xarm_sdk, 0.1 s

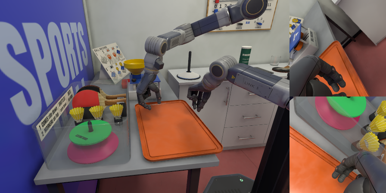R 538 -60 113, -42 -3 -91, 91 2 -42, 32, tips 15 24 124, 23 70 126, 7 70 125, -10 40 66, -21 39 59. L 341 -59 80, 16 1 -99, -5 100 0, 7, tips 15 -36 125, 23 -58 126, 6 -57 126, -10 -41 66, -22 -39 60. Base. Camera 624 585 435, -7 -91 -40, -100 9 -3
right.set_servo_cartesian([538.4, -59.5, 113.1, -154.9, 0.8, 91.8])
right.set_gripper_position(281)
right.move_thumb(15.1, 23.6, 124.4)
right.move_index(23.4, 70.3, 125.8)
right.move_middle(6.7, 70.4, 125.3)
right.move_ring(-9.6, 40.3, 65.9)
right.move_little(-21.5, 38.7, 59.1)
left.set_servo_cartesian([340.7, -58.7, 79.7, -180.0, 9.3, -177.3])
left.set_gripper_position(59)
left.move_thumb(15.1, -35.9, 124.7)
left.move_index(23.4, -57.7, 126.1)
left.move_middle(6.4, -57.4, 125.7)
left.move_ring(-9.7, -40.5, 66.0)
left.move_little(-21.7, -38.7, 60.0)
base.move(0.0, 0.0, 0.0)

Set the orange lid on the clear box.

right.set_servo_cartesian([538.0, -60.2, 112.9, -155.1, 0.5, 92.0])
right.move_thumb(15.3, 23.6, 124.4)
right.move_ring(-9.7, 39.5, 66.1)
right.move_little(-21.3, 38.7, 59.1)
left.set_servo_cartesian([338.6, -64.0, 56.3, -180.1, 9.7, -177.4])
left.set_gripper_position(58)
left.move_thumb(15.0, -35.9, 124.7)
left.move_index(23.4, -57.6, 126.1)
left.move_ring(-9.7, -40.6, 66.0)
left.move_little(-21.0, -39.1, 59.6)
base.move(0.2, -0.1, 0.0)
